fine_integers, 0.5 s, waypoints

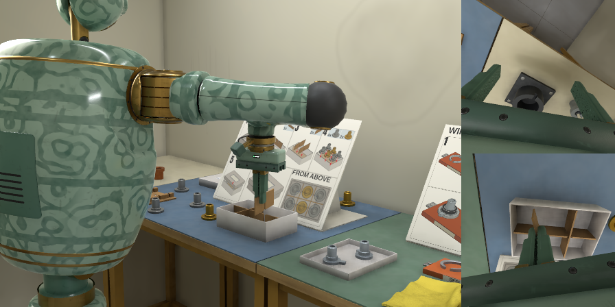R 333 -320 93, 0 0 -100, -4 100 0, 2. L 452 353 96, 0 -1 -100, -1 100 -1, 110. Base. Camera -888 -965 471, 84 50 -19, 51 -86 0
33272,-32018,9295,700,-31396,-40,172,45162,35266,9559,130,-31405,173,11000,0,0,0

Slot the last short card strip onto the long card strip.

33514,-31987,8760,718,-31398,-8,0,45169,35293,9555,128,-31407,168,11000,-1,-4,-1
